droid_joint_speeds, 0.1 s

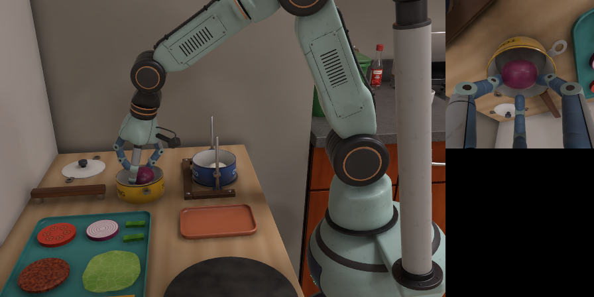R joints 1 6 108 -8 41 -33, 473 -30 61, 25 -9 -96, 77 62 14, 46, tips 0 -38 147, 33 19 147, -15 9 141. Torso joints 175. Base. Camera 230 860 510, 3 -91 -40, -100 -3 -1

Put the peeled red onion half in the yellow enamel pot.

[0.00, 0.01, 0.00, 0.00, -0.01, 0.00, 0.78, 0.000, 0.000, 0.000, 0.000, 0.000, 0.000, 0.000, 0.000, 0.000, 0.000, 0.000, 0.000, 0.00]
